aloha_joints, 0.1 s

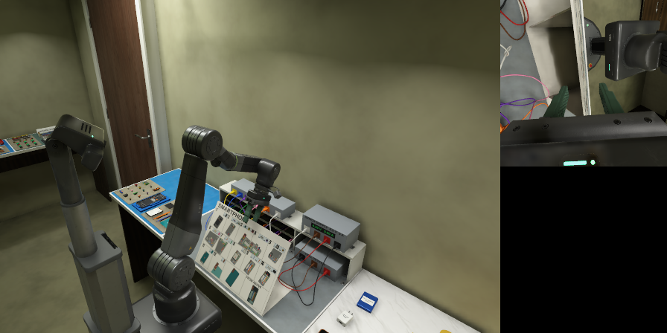R joints -8 31 83 4 95 98, 440 3 265, -49 -1 -87, -87 0 49, 50. Torso joints 480. Base. Camera -323 -737 1013, 65 63 -43, 70 -71 1
[-0.142, 0.536, 1.451, 0.063, 1.662, 1.702, 0.46, 0.480, 0.000, 0.000, 0.000]

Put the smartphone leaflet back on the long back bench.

[-0.136, 0.522, 1.348, 0.060, 1.760, 1.702, 0.46, 0.480, 0.000, 0.000, -0.001]
